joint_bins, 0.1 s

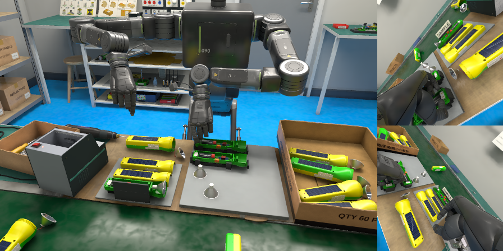R joints 94 74 -87 121 75 -57 26, 461 -267 914, 0 1 -100, 90 43 0, 5, tips 15 33 125, 16 61 126, 7 44 74, -10 40 66, -21 39 60. L joints 78 9 -94 106 35 -98 90, 432 -41 796, 0 14 -99, -100 6 0, 13, tips 17 -27 106, 17 -67 107, 6 -43 73, -10 -40 65, -22 -39 59. Torso joints 231. Camera 1252 2 1322, -86 -9 -50, -10 99 1

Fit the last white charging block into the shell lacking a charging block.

128 128 128 128 128 128 128 11 128 128 128 128 128 128 128 128 128 128 128 128 128 128 128 128 128 128 128 128 128 128 33 128 128 128 128 128 128 128 128 129 128 128 128 128 128 128 128
